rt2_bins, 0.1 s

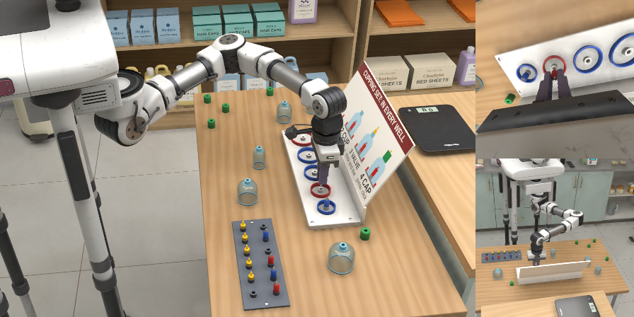R 700 -195 64, 0 0 -100, 22 98 0, 12. Base. Camera 163 -1193 991, 24 76 -61, 95 -31 -2

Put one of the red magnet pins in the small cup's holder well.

0 128 128 125 128 128 128 255 128 128 128
